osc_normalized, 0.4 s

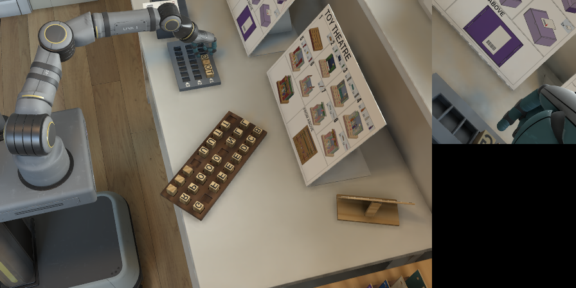R 581 288 45, 2 0 -100, 100 -2 2, 17, tips 13 18 104, 13 60 105, 5 36 62. Base. Camera 290 -796 1255, 16 52 -84, 97 -26 3

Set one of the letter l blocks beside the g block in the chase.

[0.061, -0.387, 0.045, -0.003, 0.012, -0.315, 0.57, 0.000, 0.000, 0.000, 0.000, 0.000, 0.000, 0.000, 0.000, 0.000, 0.000, 0.000, 0.000]
